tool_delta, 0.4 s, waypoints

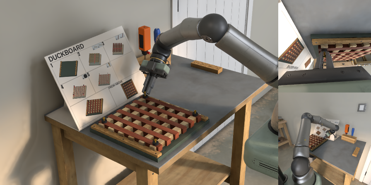R 0 834 1615, -37 70 -61, 85 -1 -53, 8. Base. Camera 897, -2 46 89, 100 4 0

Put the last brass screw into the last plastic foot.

R501500501500500500493
